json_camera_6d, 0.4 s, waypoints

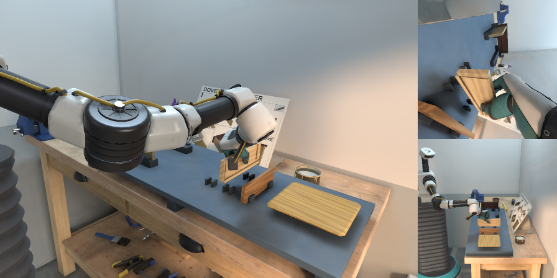R 95 60 839, 39 55 74, -77 -24 59, 7, tips 15 35 124, 24 57 126, 7 57 125, -10 41 57, -22 41 51. Base. Camera 462, 4 -94 -32
{"arm": {"position": [0.095, 0.060, 0.839], "rotation": [-0.498, 0.801, -0.332, -0.774, -0.239, 0.586], "gripper": 0.007, "thumb": [0.015, 0.035, 0.124], "index": [0.024, 0.057, 0.126], "middle": [0.007, 0.057, 0.125], "ring": [-0.010, 0.041, 0.057], "little": [-0.022, 0.041, 0.051]}, "base": [0.000, 0.000, 0.000]}

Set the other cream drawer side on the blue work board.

{"arm": {"position": [0.067, -0.001, 0.860], "rotation": [-0.601, 0.766, -0.226, -0.633, -0.284, 0.720], "gripper": 0.000, "thumb": [0.016, 0.052, 0.118], "index": [0.022, 0.047, 0.122], "middle": [0.006, 0.049, 0.121], "ring": [-0.010, 0.041, 0.057], "little": [-0.021, 0.041, 0.051]}, "base": [0.000, 0.000, 0.000]}
